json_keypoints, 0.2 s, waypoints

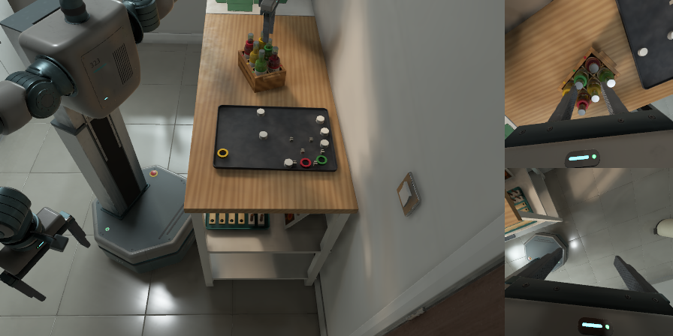R 414 -550 1151, 0 0 -100, 0 -100 0, 128. L 396 613 1086, 0 0 -100, 14 -99 0, 58. Base. Camera 903 -629 1941, -24 54 -80, 89 45 4
{"right": {"points": [414.2, -550.1, 1271.3, 414.0, -476.1, 1151.3, 414.0, -624.1, 1151.3]}, "left": {"points": [395.0, 612.9, 1205.8, 401.2, 574.0, 1085.9, 389.8, 651.6, 1085.7]}, "base": [0.0, 0.0, 0.000]}

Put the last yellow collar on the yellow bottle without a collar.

{"right": {"points": [414.3, -550.6, 1271.1, 414.2, -476.4, 1151.2, 414.2, -624.4, 1151.1]}, "left": {"points": [402.5, 550.0, 1212.0, 408.9, 510.9, 1092.1, 396.8, 588.4, 1091.9]}}
